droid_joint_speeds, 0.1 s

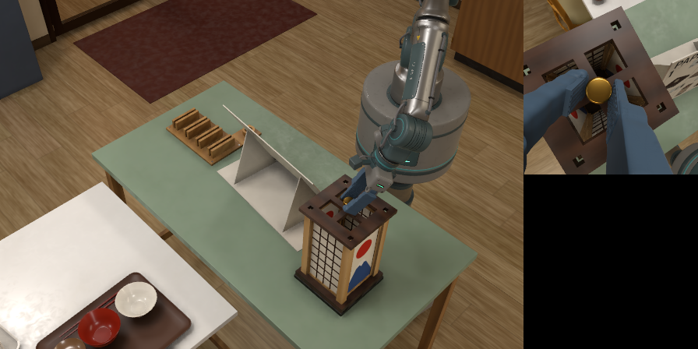R joints -9 28 101 -36 50 -81, 615 -16 321, 19 -42 -89, -92 -40 0, 28. Torso joints 282. Base. Camera 1639 244 1467, -63 -31 -71, -43 90 -1

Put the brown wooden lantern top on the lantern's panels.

[0.01, 0.02, 0.05, -0.03, -0.05, 0.05, 0.80, 0.000, 0.000, 0.000, 0.00]
